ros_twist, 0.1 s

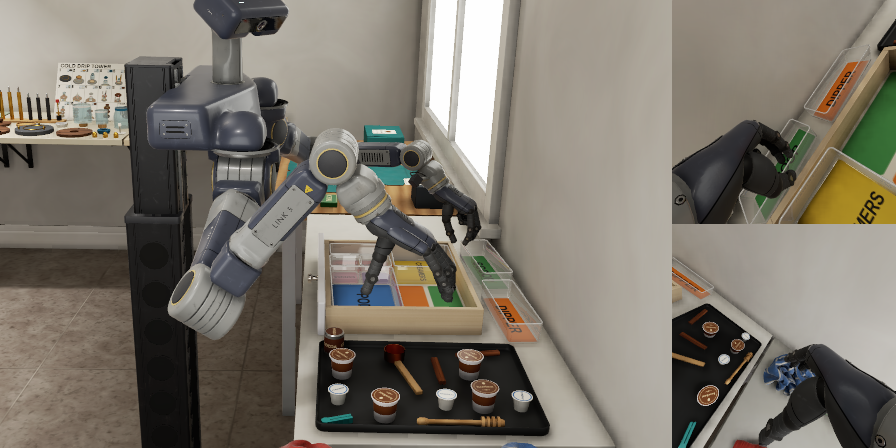R 350 -487 1069, 0 0 -100, 100 0 0, 96, tips 15 -12 123, 21 106 124, 4 106 125, -13 107 122, -28 104 102. L 576 233 886, 8 -3 -100, -91 41 -8, 16, tips 15 -31 124, 24 -62 126, 7 -62 125, -10 -40 66, -22 -39 59. Base. Camera 211 -1525 1531, 3 94 -33, 100 -2 2

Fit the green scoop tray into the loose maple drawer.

right_twist: {linear: {x: 0.000, y: 0.000, z: 0.000}, angular: {x: 0.00, y: 0.00, z: 0.00}}
right_gripper: {position: 0.096}
right_thumb: {thumb_x: 0.000, thumb_y: 0.000, thumb_z: 0.000}
right_index: {index_x: 0.000, index_y: 0.000, index_z: 0.000}
right_middle: {middle_x: 0.000, middle_y: 0.000, middle_z: 0.000}
right_ring: {ring_x: 0.000, ring_y: 0.000, ring_z: 0.000}
right_little: {little_x: 0.000, little_y: 0.000, little_z: 0.000}
left_twist: {linear: {x: 0.060, y: 0.046, z: -0.002}, angular: {x: -0.05, y: -0.11, z: 0.74}}
left_gripper: {position: 0.016}
left_thumb: {thumb_x: 0.000, thumb_y: 0.000, thumb_z: 0.000}
left_index: {index_x: 0.000, index_y: 0.000, index_z: 0.000}
left_middle: {middle_x: 0.000, middle_y: 0.000, middle_z: 0.000}
left_ring: {ring_x: 0.000, ring_y: 0.000, ring_z: 0.000}
left_little: {little_x: 0.000, little_y: 0.000, little_z: 0.000}
cmd_vel: {linear: {x: 0.000, y: 0.000}, angular: {z: 0.00}}
